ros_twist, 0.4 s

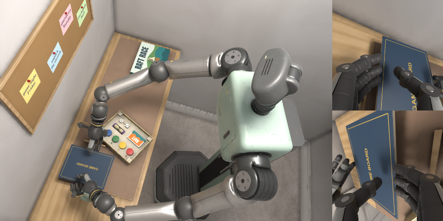R 674 -14 98, 16 58 -79, -21 -77 -61, 20, tips 0 -19 145, 23 18 146, 0 18 146, -23 19 146. L 724 147 94, 63 -50 -59, -23 -85 47, 20, tips 0 20 145, 23 -18 147, 0 -18 147, -23 -18 146. Base. Camera 487 398 1408, -13 -44 -89, -99 1 14

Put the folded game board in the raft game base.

right_twist: {linear: {x: -0.103, y: -0.081, z: 0.041}, angular: {x: 0.15, y: -0.07, z: -0.20}}
right_gripper: {position: 0.005}
right_thumb: {thumb_x: 0.000, thumb_y: 0.000, thumb_z: 0.000}
right_index: {index_x: 0.000, index_y: 0.000, index_z: 0.000}
right_middle: {middle_x: 0.000, middle_y: 0.000, middle_z: 0.002}
right_ring: {ring_x: 0.000, ring_y: -0.002, ring_z: 0.001}
left_twist: {linear: {x: -0.075, y: -0.091, z: 0.065}, angular: {x: 0.17, y: -0.07, z: -0.21}}
left_gripper: {position: 0.019}
left_thumb: {thumb_x: 0.000, thumb_y: 0.000, thumb_z: 0.000}
left_index: {index_x: 0.000, index_y: 0.000, index_z: 0.000}
left_middle: {middle_x: 0.000, middle_y: 0.000, middle_z: 0.000}
left_ring: {ring_x: 0.000, ring_y: 0.000, ring_z: 0.000}
cmd_vel: {linear: {x: 0.000, y: 0.000}, angular: {z: 0.000}}
